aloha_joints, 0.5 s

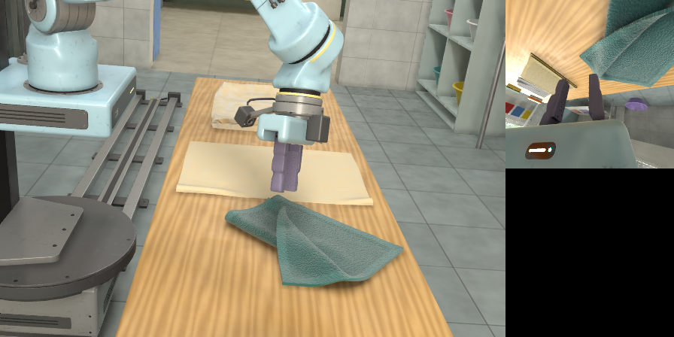R joints 37 59 -17 64 -15 54 -29, 518 -533 114, -3 -34 -94, 49 82 -31, 32. Torso joints 293. Camera 433 -1265 439, 4 92 -39, 100 -1 8
[0.647, 1.023, -0.304, 1.112, -0.261, 0.938, -0.505, 0.45, 0.293]

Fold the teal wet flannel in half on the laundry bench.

[0.795, 1.238, -0.298, 0.701, -0.058, 1.221, -0.150, 0.45, 0.293]
